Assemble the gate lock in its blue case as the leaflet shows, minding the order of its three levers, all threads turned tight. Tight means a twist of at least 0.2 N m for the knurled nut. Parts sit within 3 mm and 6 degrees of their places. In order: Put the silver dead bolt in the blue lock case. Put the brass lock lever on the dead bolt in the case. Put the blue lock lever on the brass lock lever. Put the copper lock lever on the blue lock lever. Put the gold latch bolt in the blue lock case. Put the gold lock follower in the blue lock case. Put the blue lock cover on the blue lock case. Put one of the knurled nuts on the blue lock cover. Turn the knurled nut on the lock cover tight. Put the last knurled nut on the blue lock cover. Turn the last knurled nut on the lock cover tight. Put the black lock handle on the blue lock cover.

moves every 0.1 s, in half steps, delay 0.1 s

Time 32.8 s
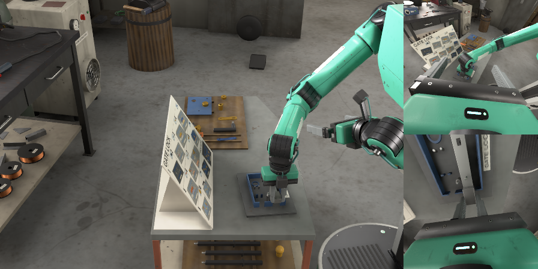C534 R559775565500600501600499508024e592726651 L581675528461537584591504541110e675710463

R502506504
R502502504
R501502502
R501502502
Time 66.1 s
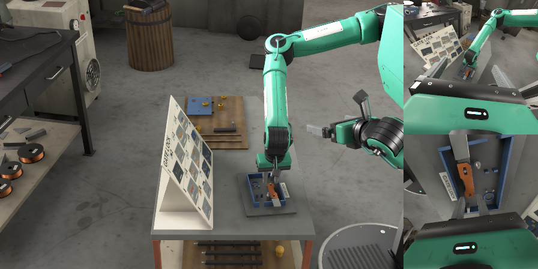C534 R556776594497598520400499490029e569684667 L581675528461537584591504541110e675710463

R467454552477494507500
R450468576453490518500
R445482587437486531500
R447488586431484541500e559512696
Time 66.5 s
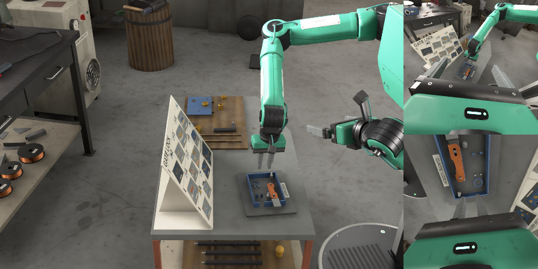C534 R549766604490599501402490486024e568678689 L581675528461537584591504541110e675710463

R444494585438484546500
R441496589450486549500
R437498598474488542500
R433502604500490531500e544492563
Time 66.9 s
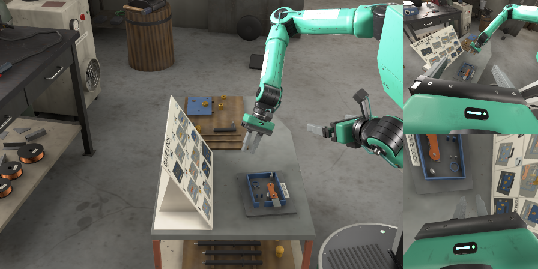C534 R536764623461581456413451487024e584683728 L581675528461537584591504541110e675711463

R429502606514492524500e523470538
R429500604520492522500e511464523
R429500606521492516500
R430500608524492513500
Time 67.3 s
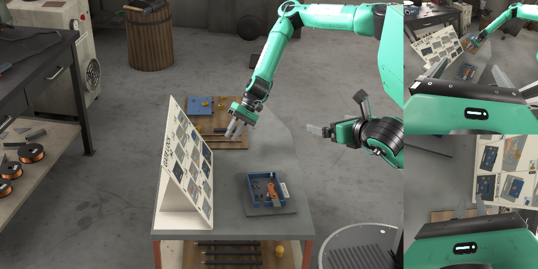C534 R520765646448575458426436477024e591678739 L581675528461537584591504541110e675710463

R442502591525492501500
R456502569528494484500
R461496557531496476500e456436446 Le494500501
R461496557531496473500e472480460
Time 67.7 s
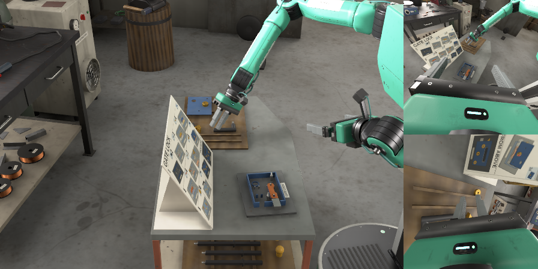C534 R507766666451582469428442461024e587665736 L581675529461537584591504541110e675710463

R460504564534492461500e467516451
R454508574535490449500e455532426
R455512567527490451500
R458520559518490464500
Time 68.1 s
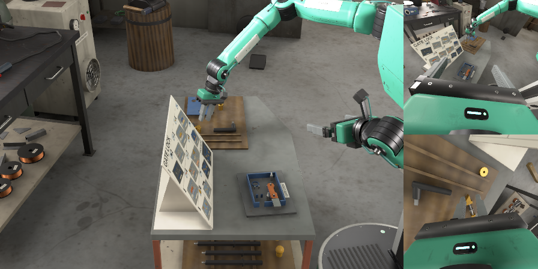C534 R497766681478597490419476447024e580665725 L581675529461537584591504541110e675710463

R463526556514492475500
R479534539508494485500
R496538515
R503528505
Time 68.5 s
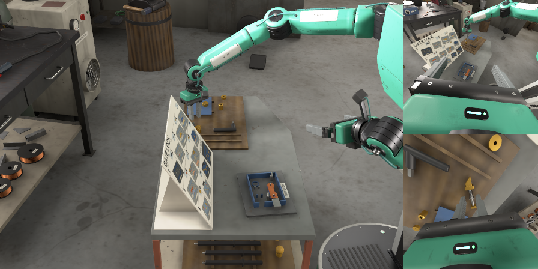C534 R489771692499600499419499441024e573678708 L581675528461537584591504541110e675710463

hold
hold
hold
R502514499
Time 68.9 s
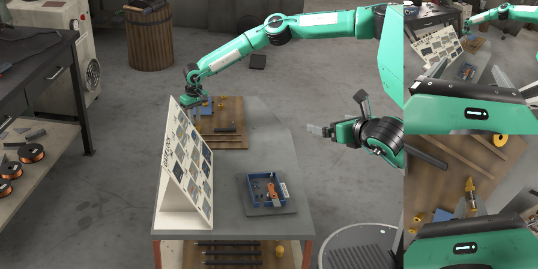C534 R489776693500600500420500440024e573681706 L581675528461537584591504541110e675710463

R504528498
R504532498
R502524499
R504514500
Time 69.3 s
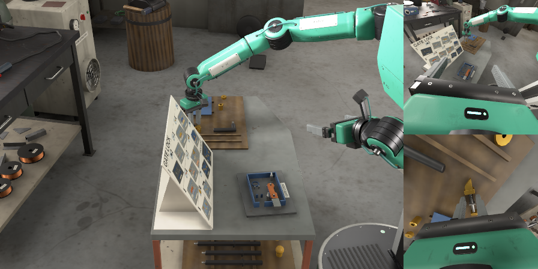C534 R489781693500600500420500440024e573685703 L581675528461537584591504541110e675710463

hold
hold
R504496503500500500476
hold
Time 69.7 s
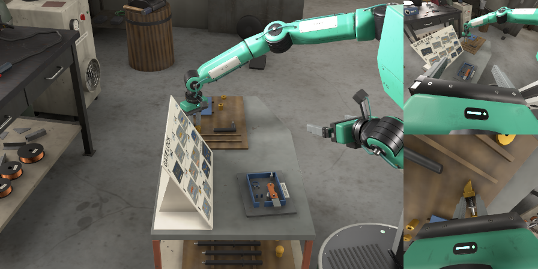C534 R489783693500600500420500440024e573687701 L581675528461537584591504541110e675710463

hold
hold
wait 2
R504476500
R508454494
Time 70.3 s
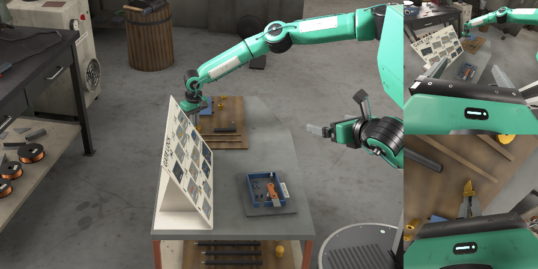C534 R489783693500600500420500440007e573687701 L581675528461537584591504541110e675710463

R529444472500504500500
R555448444500506500500
R571460423500508500500e506438535
R578474410499512498500e503448514
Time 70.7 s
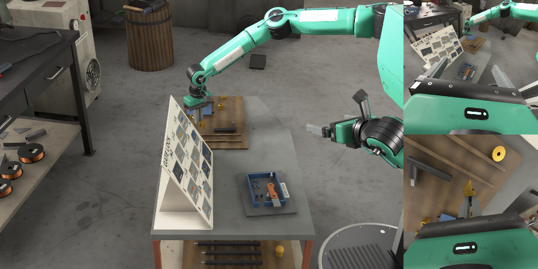C534 R495773686500600500419500442007e574674712 L581675529461537584591504541110e675710463

R579484403499514498500e498466501
R576486400499514498500e498486496
R573488399500514500500e491490482
R570492399500514500500
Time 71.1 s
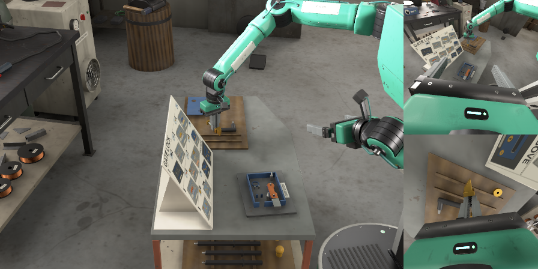C534 R511769665500600500413500450007e574665714 L581675528461537584591504541110e675710463

R569492395499516498500
R566492394499518498500
R561492392500518500500
R557492389500518500500
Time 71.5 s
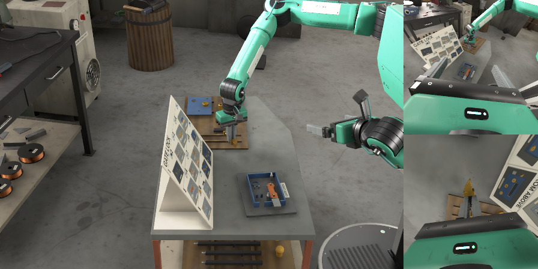C534 R526767642500600500408500461007e571663706 L581675528461537584591504541110e675710463

R553492389500518500500e480500418
R547492388498518501500e483500415
R542492386498518501500e486506409
R538492383500518500500e490510402
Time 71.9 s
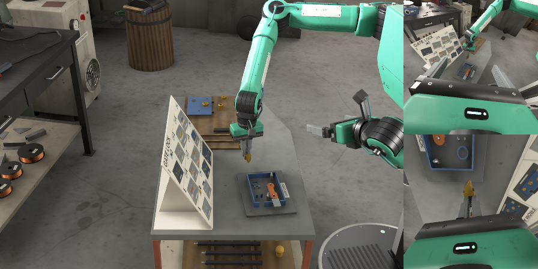C534 R537766617500600500403500475007e567662689 L581675528461537584591504541110e675710463

R531496382500516500500e496516397
R525502383498514501500e502524394
R520516392498514501500e508534398
R515528408498512501500e513540409
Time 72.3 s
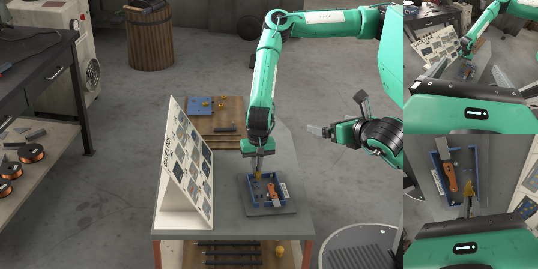C534 R544766590500600501401500487007e566665667 L581675528461537584591504541110e675711463

R508538447
R501538484
R499522503
hold
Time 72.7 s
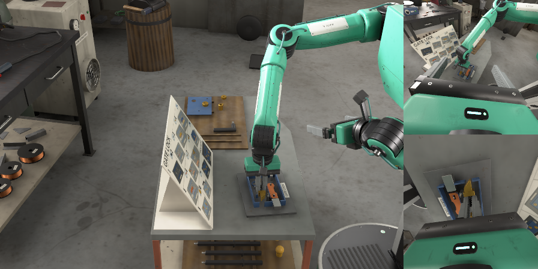C534 R545774576500600500400500493007e568672654 L581675528461537584591504541110e675710463

hold
R501498502
hold
R503500501498500501500
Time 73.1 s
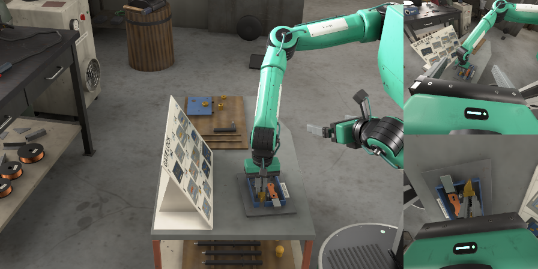C534 R546775576500600500400500492007e569673653 L581675528461537584591504541110e675710463

R503502501
R503506501497500499500
R502506499
R502504495
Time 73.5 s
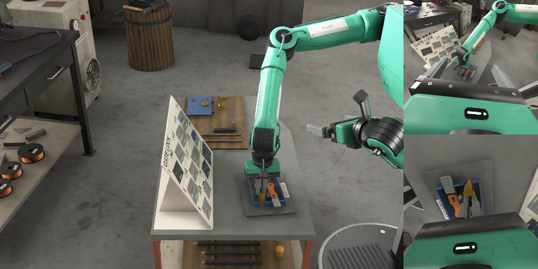C534 R546776576500600499400500492007e569674654 L581675528461537584591504541110e675710463

R503502492
R503500492
R501498493
R500500496
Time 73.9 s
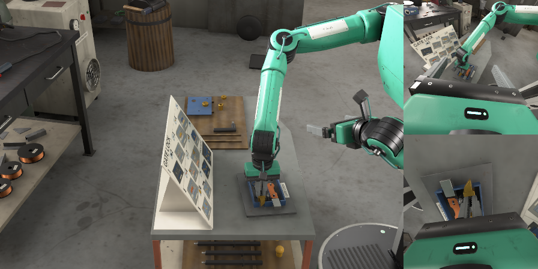C534 R546778574500600499400500492007e569675652 L581675528461537584591504541110e675710463

R502504499
R503508501
R503510501
R503508501
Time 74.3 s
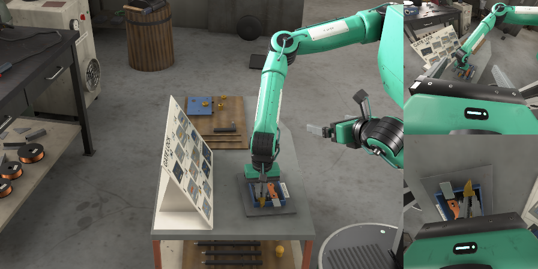C534 R545779574500600499400500492007e570677651 L581675528461537584591504541110e675710463

R503508501
R503508501
R503508501
R501504502
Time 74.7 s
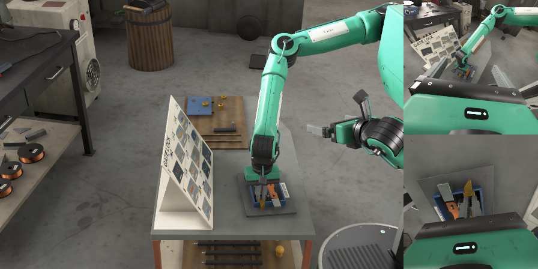C534 R546782574500600499400500492007e570678650 L581675528461537584591504541110e675710463

R501498502
hold
hold
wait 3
R503498501500500500510
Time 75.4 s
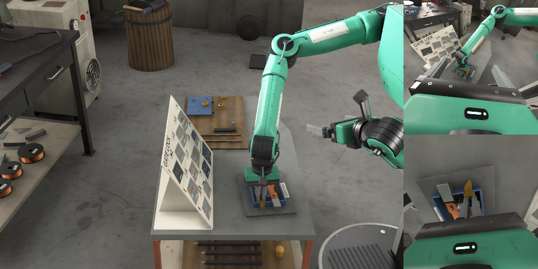C534 R545782574500600499400500492007e570679650 L581675528461537584591504541110e675710463

R503498501498500501508
hold
R502484504
R502460504
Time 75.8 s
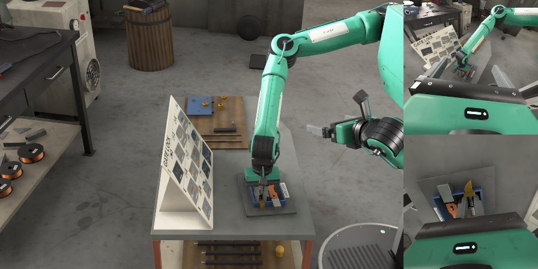C534 R546782574500600498400500492015e570679651 L581675528461537584591504541110e675710463

R500444509500504500500
R498438523498508501521
R491444554487520506500
R483458588469538513500
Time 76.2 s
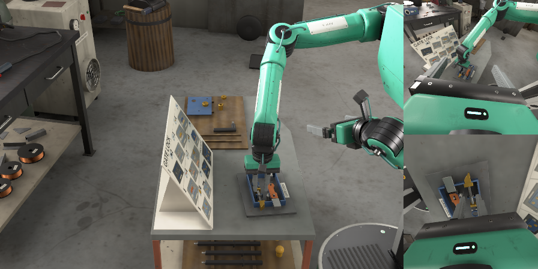C534 R545770577498600496400498497035e568671655 L581675528461537584591504541110e675710463

R482476600455546518500
R488486593449542518500
R490490585444540518500
R489492590442546513500
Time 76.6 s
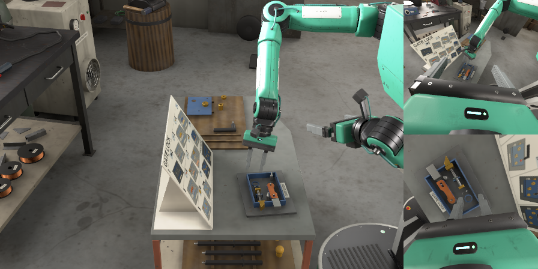C534 R541765597479592466406490531036e567663687 L581675529461537584591504541110e675710463

R484494604444554508500
R478496622457562494500
R476496632471566481500e583550620
R475496630475568477500e575524594
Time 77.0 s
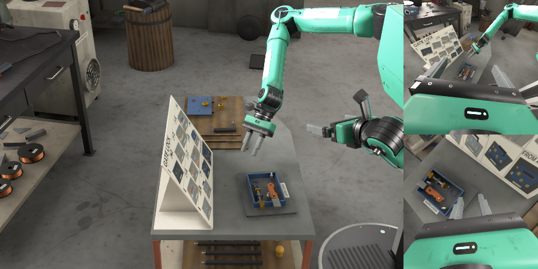C534 R537763622459576449428507569036e582680726 L581675529461537584591504541110e675710463

R477496630476570474500e571512581
R477496630473570473500e571508572
R477496630472570476500e568504562
R478496631472572478500e568500556
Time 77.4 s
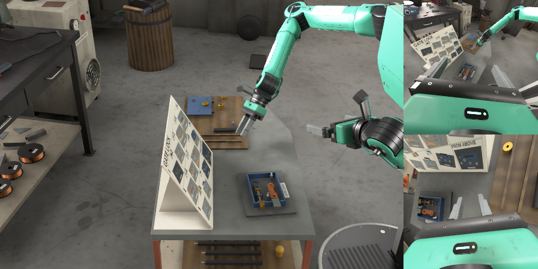C534 R533763647450576457469530590036e599684745 L581675528461537584591504541110e675710463

R478496631471570481500e565494551
R477496630469568482500e559490542
R478496627473568482500e551488535
R479496622492570479500e524488517
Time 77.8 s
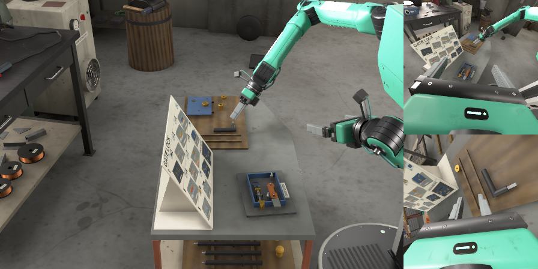C534 R527762680441576471530554579036e614682757 L581675529461537584591504541110e675710463

R480498613513568471500e492492497
R481498596533564468500e456496475
R485500583549558465500
R486500580557556466500
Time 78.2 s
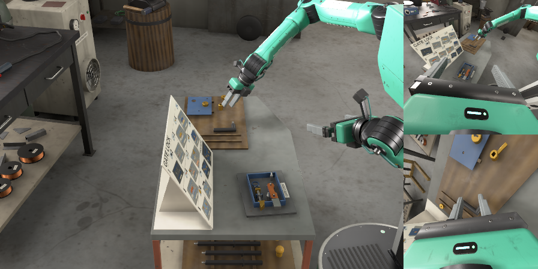C534 R522762704453588510575534557036e614680758 L581675529461537584591504541110e675710463

R487504582557556472500
R485514588552554483500
R486526585541546493500
R493536555523526497500
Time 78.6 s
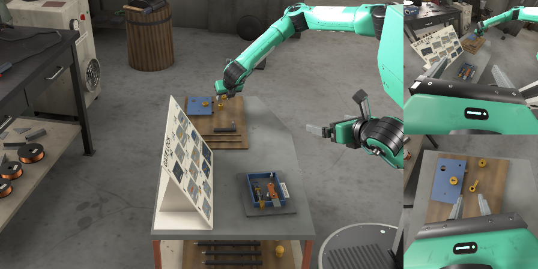C534 R519765723483581557596502526036e598684745 L581675528461537584591504541110e675710463

R501538520509508500500
R502522504
hold
hold
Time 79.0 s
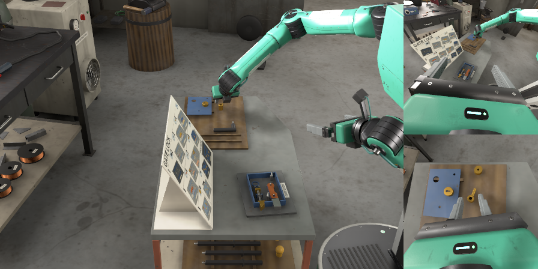C534 R518771728488577563598500519036e595689740 L581675529461537584591504541110e675710463

hold
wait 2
R499498498
hold
hold
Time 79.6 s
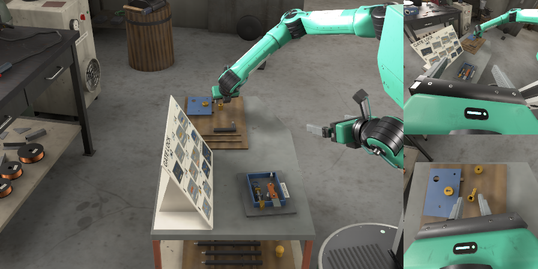C534 R518771728488577563598500519036e595689739 L581675529461537584591504541110e675710463

R503502501
R501514506500498500500
R497526513500496500500
R497530513
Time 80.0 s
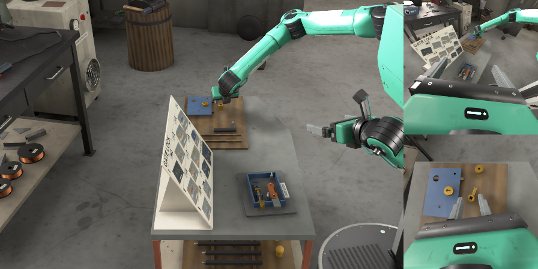C534 R518773728487577563598500520036e595690739 L581675528461537584591504541110e675710463

R499524512
R501512506
hold
hold
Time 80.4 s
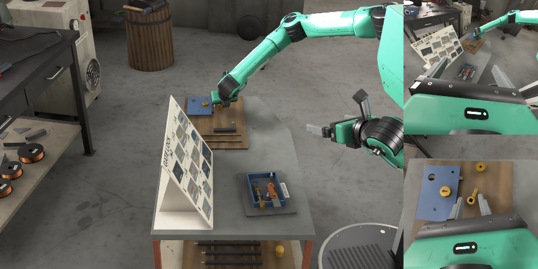C534 R517778730487577563598500521036e595692738 L581675529461537584591504541110e675710463

R503498501500500500473
hold
hold
hold
